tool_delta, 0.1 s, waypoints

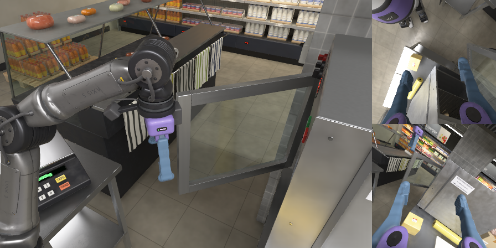R 46 371 -75, 25 7 97, 93 -30 -22, 100. L -52 374 386, 0 100 0, -28 0 96, 100. Camera 1838, 1 60 80, 100 -1 0

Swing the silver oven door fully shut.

hold
